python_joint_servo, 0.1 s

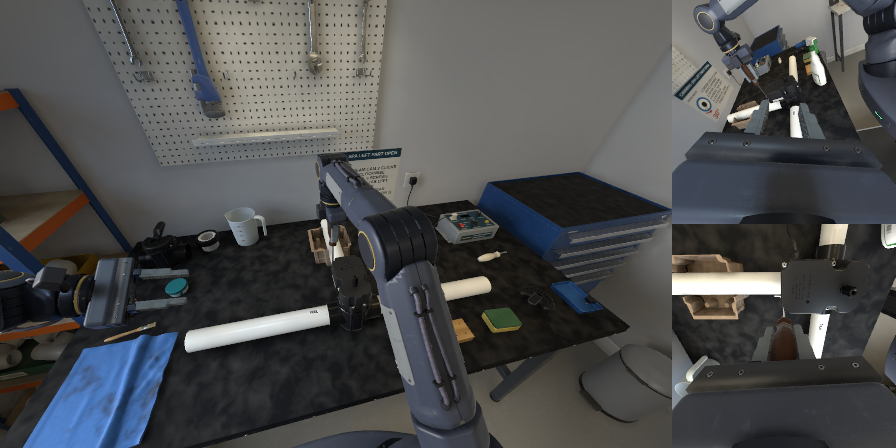R joints -29 49 -33 50 4 86 -89, 601 -135 280, 2 0 -100, -100 -6 -2, 27. L joints 56 10 35 100 46 86 36, 403 211 374, 14 -94 -30, -88 3 -48, 42. Torso joints 578. Base. Camera 55 -18 746, 78 -18 -60, -23 -97 0
right.servo_j([-0.499, 0.860, -0.580, 0.879, 0.077, 1.501, -1.549])
right.gripper.move(0.027)
left.servo_j([0.975, 0.171, 0.614, 1.745, 0.802, 1.509, 0.631])
left.gripper.move(0.042)
torso.move(0.578)
base.move(0.000, 0.000, 0.000)

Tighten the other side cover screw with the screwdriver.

right.servo_j([-0.496, 0.863, -0.577, 0.862, 0.077, 1.524, -1.539])
right.gripper.move(0.000)
left.servo_j([0.975, 0.170, 0.614, 1.743, 0.803, 1.511, 0.634])
torso.move(0.577)
